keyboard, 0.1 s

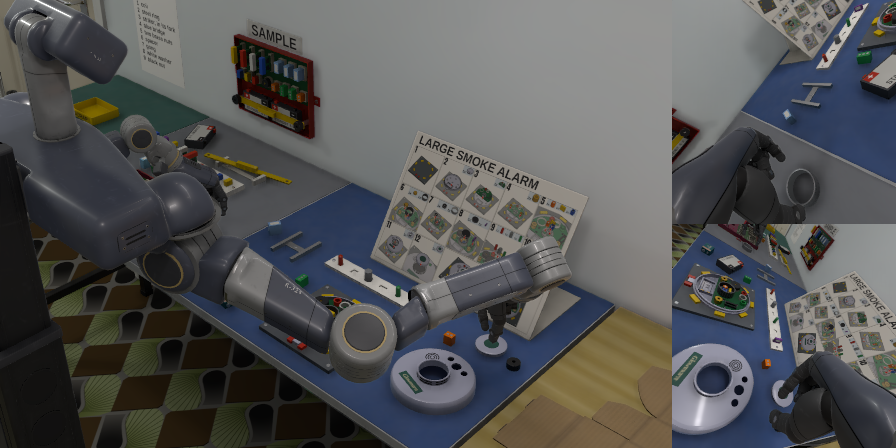R 256 957 1190, 0 100 0, -28 0 96, 7, tips 15 31 125, 16 62 125, 6 44 74, -10 40 66, -21 39 60. L -295 1012 1669, 3 100 0, -96 3 -28, 39, tips 15 -10 125, 15 -84 126, 6 -43 75, -10 -40 66, -21 -39 60. Base. Camera 1070, 0 53 85, 100 1 0

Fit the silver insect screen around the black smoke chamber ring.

R> x1 L> f1 x1
